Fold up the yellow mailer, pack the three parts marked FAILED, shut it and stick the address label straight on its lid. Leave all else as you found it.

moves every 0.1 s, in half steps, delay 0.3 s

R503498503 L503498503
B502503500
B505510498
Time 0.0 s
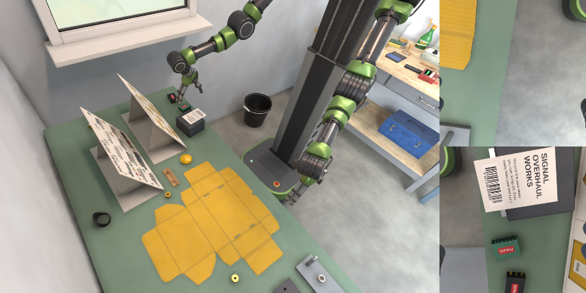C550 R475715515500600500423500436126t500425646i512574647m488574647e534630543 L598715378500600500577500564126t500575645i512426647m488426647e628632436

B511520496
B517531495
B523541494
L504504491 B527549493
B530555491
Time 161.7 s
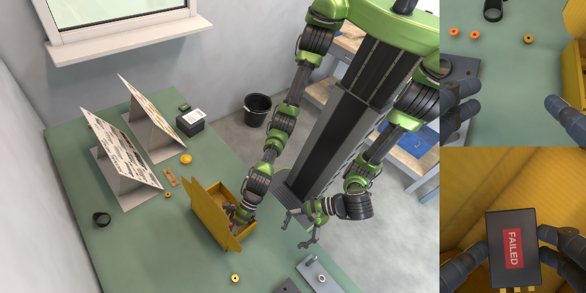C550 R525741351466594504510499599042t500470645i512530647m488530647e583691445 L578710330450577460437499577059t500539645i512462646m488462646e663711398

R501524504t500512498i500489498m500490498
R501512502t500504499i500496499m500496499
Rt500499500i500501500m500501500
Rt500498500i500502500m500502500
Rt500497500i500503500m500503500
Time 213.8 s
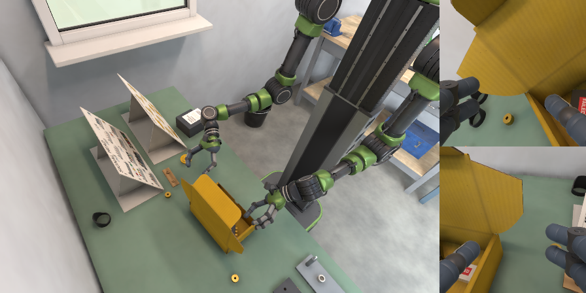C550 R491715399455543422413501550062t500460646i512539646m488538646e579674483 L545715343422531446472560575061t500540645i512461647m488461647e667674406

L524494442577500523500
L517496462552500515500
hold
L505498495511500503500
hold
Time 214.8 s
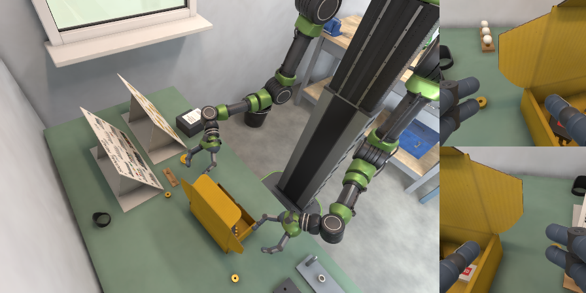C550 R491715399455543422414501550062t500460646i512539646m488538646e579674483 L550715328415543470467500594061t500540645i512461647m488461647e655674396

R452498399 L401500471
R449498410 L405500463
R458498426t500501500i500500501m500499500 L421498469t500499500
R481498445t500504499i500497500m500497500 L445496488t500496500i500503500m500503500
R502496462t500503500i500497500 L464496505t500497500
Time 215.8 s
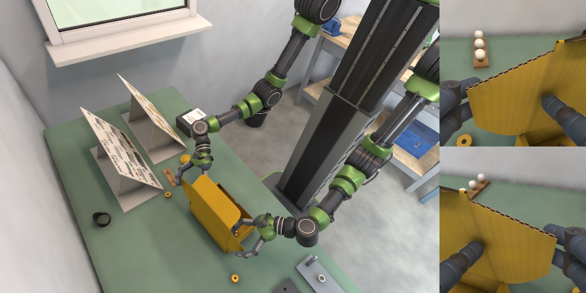C550 R483715377456542421413500549054t500464645i512536646m488536646e564669472 L529715324415542468464500593055t500535645i512464647m488463647e642671385

R532496510500580500500t500507500i500494500m500491499 L517498531500420500500t500489497i500509498m500512498
R534496510498576501500t500501501 L517496531501424502500t500490497
R541496506498560501500t500498502i500500501m500496500 L512494538499440502500i500505499
R550496501496540501500t500495502i500502501m500499501 L507492550499460504500t500505503i500500502m500498501
R560494499496514501500t500493502i500504501m500502501 L506492561499486504500t500504503i500498502m500500501
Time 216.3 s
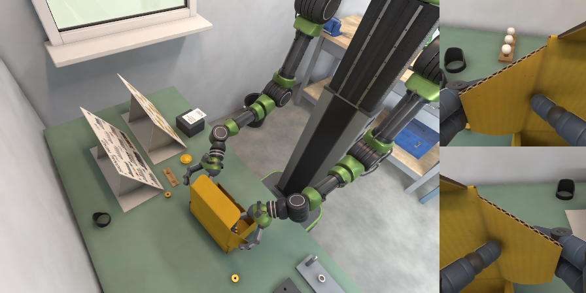C550 R487716377430543443437499577026t500481642i512522644m488525645e577673477 L530716328434543439433501574035t500524643i512473645m488469646e649674394

R561494496498494501500i500504502m500501501 L503492564499506504500t500497501i500502501m500506500
R549494497498488501500t500497501i500503501 L503494551499512502500t500488497i500509498m500512498
hold
R514498498500494500500m500496499 Lt500508502i500498501m500503500
R506500498m500495499 Li500494502
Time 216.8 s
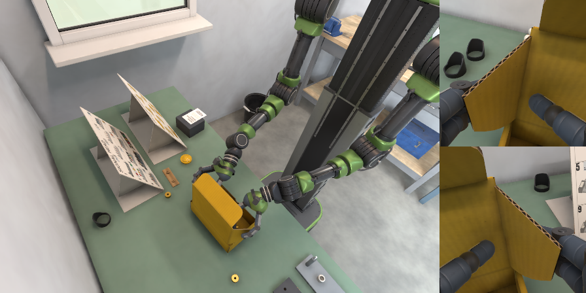C550 R495715378421543456452500588036t500474645i512525646m488529647e586674482 L531716337445543428420500560032t500522644i512475646m488470647e653674399

Rm500494499 L501498502500502500500i500494502m500499501
Rm500493499 L501498502t500504501i500498500
Rm500493498
Rm500493498 Lm500503499
Rm500493498 Lm500504499
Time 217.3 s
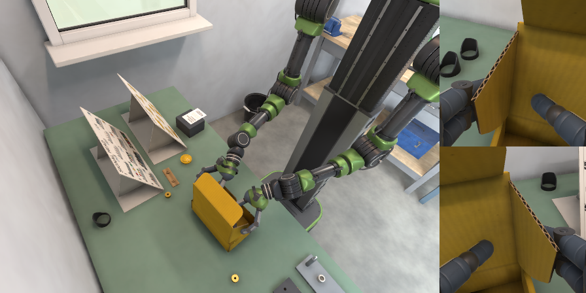C550 R498715377422543453448500586038t500473645i512527647m488529647e587674483 L531716339443542430422500563037t500527645i512473647m488472647e655674400

hold
Rm500493499 Lm500505499
hold
Lm500505499
Lm500506499
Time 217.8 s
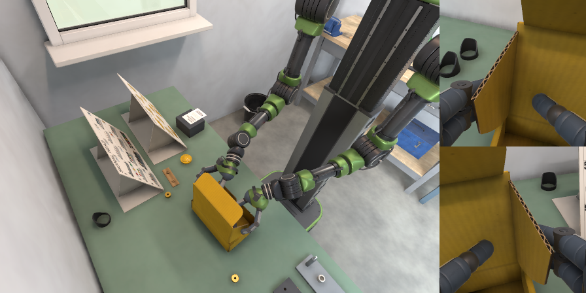C550 R498715377423543453448500586036t500473645i512526647m488527646e587674483 L531716339443542430423500563037t500527646i512474646m488472647e655674400

hold
Rm500496499
Lm500505498
R502498501500498500500t500505500i500495500m500498499 L502498501500502500500t500495500i500505500m500503499
R502496501498488501500m500499500 L502496501500512500500m500501500
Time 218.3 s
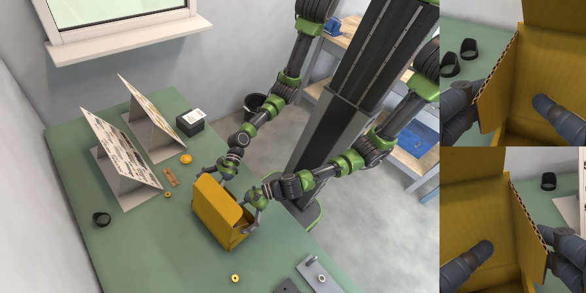C550 R498715377422543453448500586035t500473645i512526647m488525647e587674483 L531716339443542430423500563036t500527646i512474646m488473647e655674400

R502492501498478501500t500505500i500495500m500499500 L502494501500522500500t500495500
R502490501499470502500t500505500i500495500m500499500 L502492501501530502500t500495500i500500501
R502488501499466502500t500505500i500500499m500499500 L501490502499534502500t500495500i500500499m500501500
R501488502499464502500t500505500i500500499 L501488502499536502500t500495500i500501500
R501488502499464502500t500505500 L501486502499538502500t500495500i500501499
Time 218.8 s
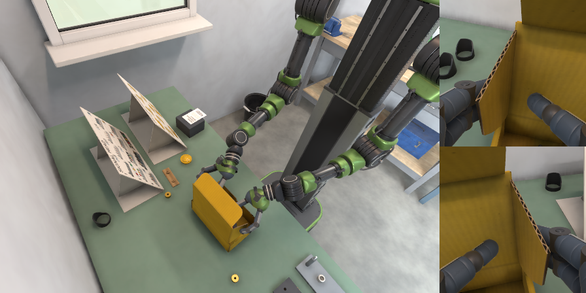C550 R498715377426542449443500582029t500478645i512523647m488526647e587674483 L531715339439542433427501568030t500522646i512477647m488473647e655674400

R501488502498462501500t500505500i500499500 L501486502499538502500t500495500
R502488501498466501500t500505500i500499500 L501486502499534502500t500495500
R502490501498474501500t500505500 L501490502499526502500t500495500i500502500
Rt500505500 Lt500495500i500502500
Rt500505500 Lt500495500
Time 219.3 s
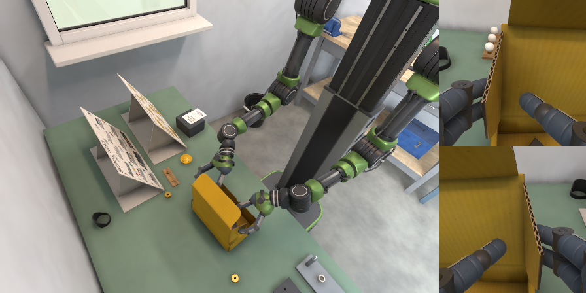C550 R498713377439541432426500567023t500486645i512526647m488527647e584674482 L531714340424541449445500583024t500514646i512473647m488473647e655674399

Rt500505500i500498499 L503498503t500495500i500502499
R507500504499500502500t500502499i500495499m500496499 L506500507t500497498i500506498m500505498
R510504508497500503500t500506497i500491498m500492498 L511504510499500502500t500492495i500511497m500510497
R519510516495500505500t500510493i500486496m500487496 L519512518496500507500t500488492i500515496m500514496
R527516522491500506500t500512493i500486496m500487496 L527518524494500510500t500489493i500514496m500512496
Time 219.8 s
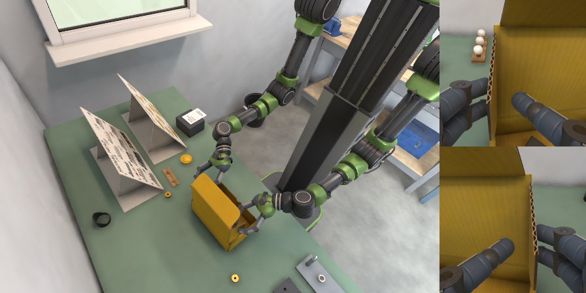C550 R498712377445541427420501560016t500493645i512527647m488527647e582674481 L531713340420540456452500588017t500507646i512472647m488473647e654674398

R532522527490500509500t500510495i500487496m500488497 L530524527493500512500t500492497i500512497m500510498
R534526528490500509500t500506497m500492498 L532526529493500512500t500494498
R534530526488500509500t500506497i500489497m500492498 L532530529493500512500
R532534527490500509500m500491498 L530534527493500512500t500493497i500512497m500509498
R531538523488500507500t500507497m500491497 L530538525493500512500m500510497
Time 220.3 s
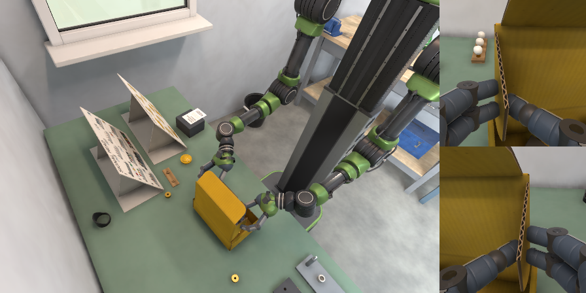C550 R502715380444535425420500560000t500502640i512520645m488518645e585674484 L534715343418535455452500588000t500498640i512480645m488482645e657674400

R528542521489500507500 L527542524495500512500t500492496
R526546520489500507500 L525546522495500512500
R524550519489500507500 L522550521495500512500
R519552516489500507500 L519552518495500512500
R516550512491500506500m500491497 L514550515494500510500i500510497
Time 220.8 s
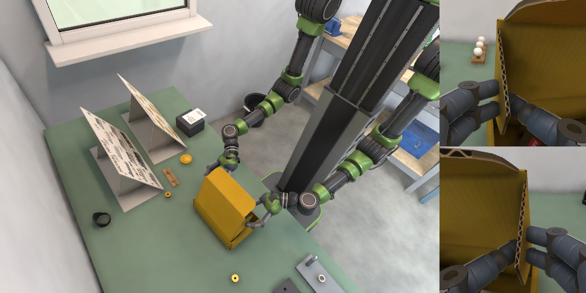C550 R507720385442525423420500560000t500502641i512519645m488518645e589674487 L540720347415525454452500588000t500498641i512481645m488482646e661674403

R511538510t500508496 L509536510
R507524504497500503500
hold
hold
L501504502
